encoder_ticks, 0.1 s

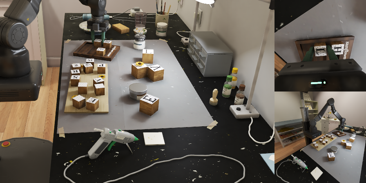R joints -51 52 79 0 49 163, 455 384 42, 0 0 -100, 93 -37 0, 46. Torso joints 416. Base. Camera 370 -1443 764, 15 86 -49, 99 -15 5
1467,2637,2951,2047,2604,3900,46,416,0,0,2048

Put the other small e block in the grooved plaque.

1468,2622,2950,2047,2619,3900,46,416,0,0,2048
